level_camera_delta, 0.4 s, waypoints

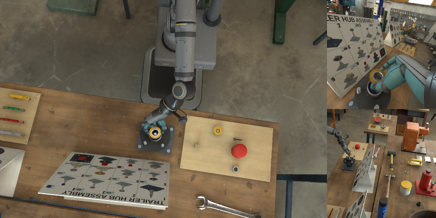R -24 1010 151, 3 85 -52, -100 0 -7, 25, tips 13 12 104, 12 63 105, 5 38 53. Base. Camera 1172, 1 97 23, 100 -1 0

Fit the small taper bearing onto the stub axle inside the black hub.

R499521500500500500485t501514497i502485497m500500500 B500500500
